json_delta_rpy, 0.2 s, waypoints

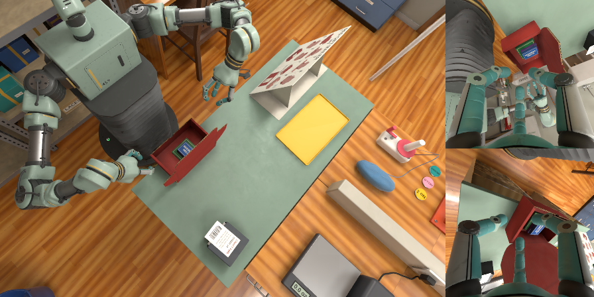R 454 -175 988, 0 42 -91, 3 91 42, 49, tips 0 -33 146, 28 16 146, -28 16 146. L 481 178 1100, 0 -51 -86, 100 4 -2, 36, tips 0 25 147, 23 -13 147, -23 -13 146. Base. Camera 751 -182 1919, -13 28 -95, 73 68 10

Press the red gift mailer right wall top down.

{"right": {"position": {"x": 33.9, "y": 40.6, "z": -41.3}, "rotation": {"roll": 10.7, "pitch": -1.1, "yaw": 1.9}, "grip": 0.39, "thumb": {"thumb_x": 0.0, "thumb_y": -2.9, "thumb_z": 1.2}, "index": {"index_x": 2.8, "index_y": 2.4, "index_z": 1.1}, "middle": {"middle_x": -2.9, "middle_y": 1.5, "middle_z": 1.4}}, "left": {"position": {"x": 47.6, "y": -36.1, "z": 35.2}, "rotation": {"roll": -13.8, "pitch": -1.1, "yaw": -0.9}, "grip": 0.21, "thumb": {"thumb_x": 0.0, "thumb_y": -2.0, "thumb_z": 0.0}, "index": {"index_x": -2.0, "index_y": 1.0, "index_z": 0.0}, "middle": {"middle_x": 2.0, "middle_y": 1.0, "middle_z": 0.0}}, "base": {"forward": 0.0, "left": -0.1, "turn_left": 0.0}}
